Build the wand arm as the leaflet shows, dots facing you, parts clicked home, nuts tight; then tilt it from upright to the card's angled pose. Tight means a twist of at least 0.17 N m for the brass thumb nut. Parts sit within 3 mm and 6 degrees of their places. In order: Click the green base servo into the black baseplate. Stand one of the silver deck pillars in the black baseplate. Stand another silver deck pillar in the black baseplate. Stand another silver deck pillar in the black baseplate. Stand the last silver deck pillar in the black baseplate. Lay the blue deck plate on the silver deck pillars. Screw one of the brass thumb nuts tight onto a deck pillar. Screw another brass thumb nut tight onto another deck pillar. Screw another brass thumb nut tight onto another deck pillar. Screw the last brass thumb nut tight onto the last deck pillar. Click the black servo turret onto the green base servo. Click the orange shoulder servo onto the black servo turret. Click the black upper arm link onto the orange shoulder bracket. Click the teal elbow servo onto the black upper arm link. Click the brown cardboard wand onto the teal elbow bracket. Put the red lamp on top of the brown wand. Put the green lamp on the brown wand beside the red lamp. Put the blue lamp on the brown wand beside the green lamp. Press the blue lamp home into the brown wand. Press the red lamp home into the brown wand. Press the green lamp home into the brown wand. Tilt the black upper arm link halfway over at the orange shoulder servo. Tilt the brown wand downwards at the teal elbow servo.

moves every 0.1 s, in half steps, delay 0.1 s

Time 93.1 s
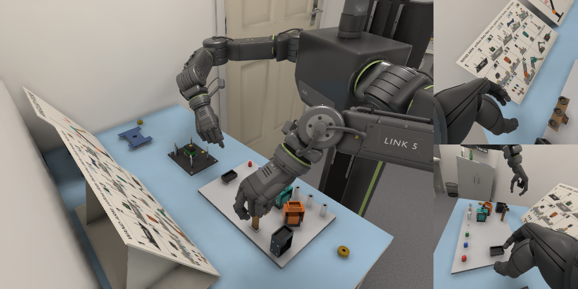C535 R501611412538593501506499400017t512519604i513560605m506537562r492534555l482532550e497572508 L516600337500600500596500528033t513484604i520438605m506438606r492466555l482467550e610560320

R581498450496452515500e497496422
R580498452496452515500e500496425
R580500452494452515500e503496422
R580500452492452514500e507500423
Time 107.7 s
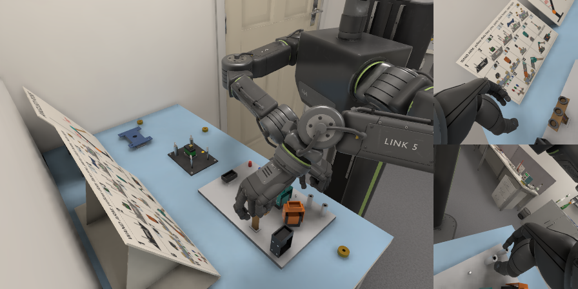C535 R557621372500600500593500464017t512519605i513560605m505536562r492534556l483533550e513572449 L516600337500600500596500528033t513484604i520438605m506438606r492466555l482467550e610560320

R501544502e508550500
R501528502
hold
R501504502
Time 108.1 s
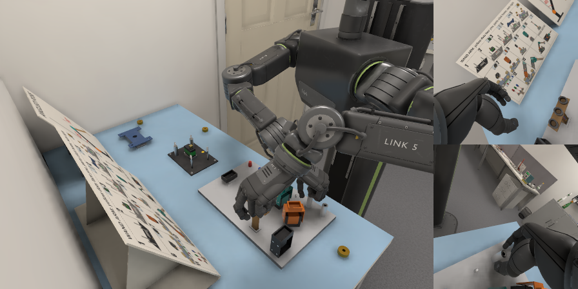C535 R557629372500600500593499464017t512519605i513560605m505536562r492534556l483533550e514581449 L516600337500600500596500528033t513484604i520438605m506438606r492466555l482467550e610560320

hold
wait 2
Rt501506500i500495500
hold
Rt500506500i500494500
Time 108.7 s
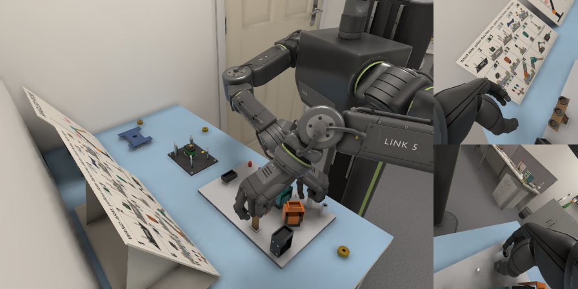C535 R557630372500600500593500464015t512520605i513559606m505536562r492534556l483533550e515581449 L516600337500600500596500528033t513484604i520438605m506438606r492466555l482467550e610560320

Rt500505500i500494500
Rt500505500i500494500
Rt500505500i501494500
Rt500506500i501495500
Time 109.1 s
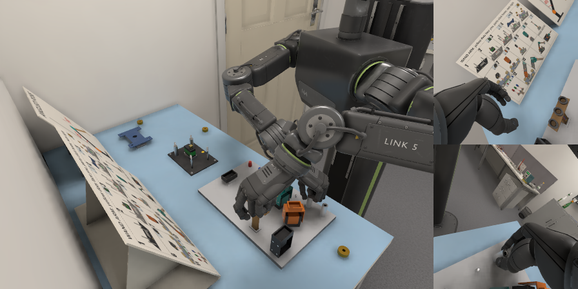C535 R557630372500600500593500464005t513527605i513552606m505536562r492534556l483533550e515581449 L516600337500600500596500528033t513484604i520438605m506438606r492466555l482467550e610560320

Rt500505498i501495498r500500499
Rt501508497i501491497m500500498r500500498l500500498
Rm500500497r500500497
R501496502t501510497i501490497
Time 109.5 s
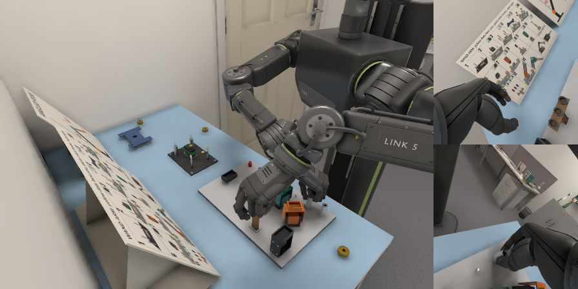C535 R557630372500600500593500464003t513528605i513550606m505536562r492534555l483533550e515581449 L516600337500600500596500528033t513484604i520438605m506438606r492466555l482467550e610560320

R501490502m500500497r500500498l501500498
R501480502r500500498
R501470502
R501458502m500500497r500500498l500500498
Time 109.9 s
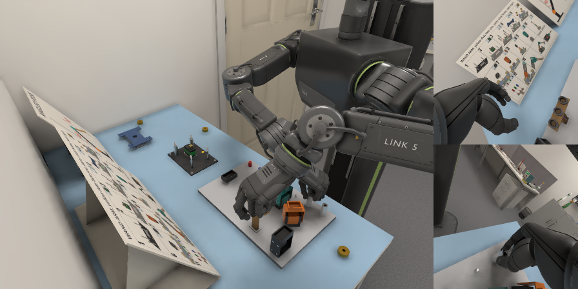C535 R557629372500600500593500464002t513528605i513549606m505537558r492534552l483533547e514581449 L516600337500600500596500528033t513484604i520438605m506438606r492466555l482467550e610560320

R501448502
R495436505499502502500
R485424510500506500500m500501498r499501498l500501499e486456513
R462420523500512500500e473436530 Le502494501
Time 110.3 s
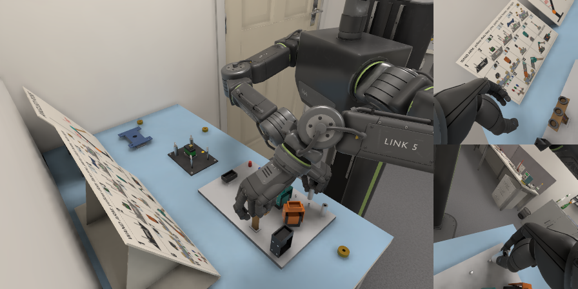C535 R557621372500600500593500464002t513528605i513549606m505537556r492533550l483533545e514577449 L516600337500600500596500528033t513484604i520438605m506438606r492466555l482467550e610560320

R435422538500516500500e459436551
R413432552500518500500e454446568
R396444560500518500500r500501499l500501499e455446581 Le498504499
R389458564500520500500e458456584
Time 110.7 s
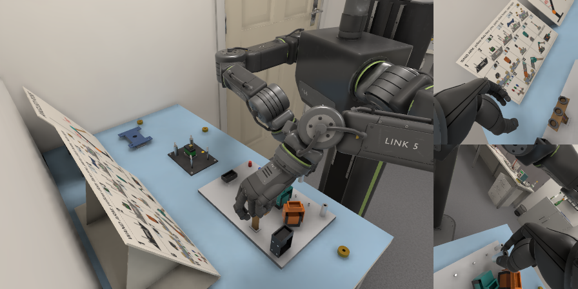C535 R548609377500600499590500457003t513528605i513549606m505538554r491534549l482534545e508568457 L516600337500600500596500528033t513484604i520438605m506438606r492466555l482467550e610559320

R384470565500520500500e463468589
R384478567500520500500
R381486568500520500500
R381492568502520501500
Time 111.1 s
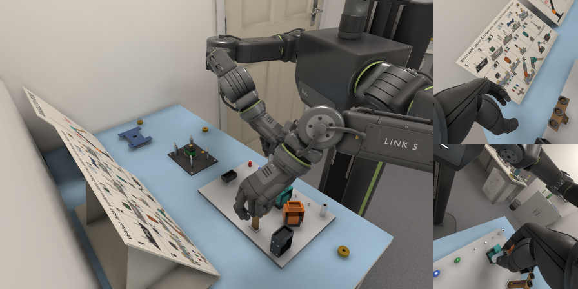C535 R529603387500600499585500447003t512528605i513549606m505538554r492535548l482535544e501562471 L516600337500600500596500528033t513484604i520438605m506438606r492466555l482467550e610560320

R381496568502520501500
R381500568502518501500e486508565
R381506568500518500500e490496564
R382510567500520500500e493490554
